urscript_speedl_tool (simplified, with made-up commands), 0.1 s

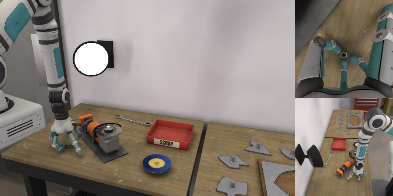R -372 614 941, 0 100 0, -86 0 -51, 32, tips 0 -24 132, 110 -36 132, 14 19 133, -14 19 132, -113 -37 129. Base. Camera 1480, 0 37 93, 100 0 0

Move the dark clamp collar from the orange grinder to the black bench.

speedl(in_tool([0.001, 0.000, -0.016, 0.00, 0.00, 0.00]), a=5)
rq_move(201)
set_thumb([0.000, -0.021, 0.000])
set_index([0.011, -0.006, -0.016])
set_middle([0.007, 0.018, 0.000])
set_ring([-0.009, 0.015, 0.000])
set_little([0.000, 0.000, 0.000])
set_base([0.000, 0.000, 0.00])
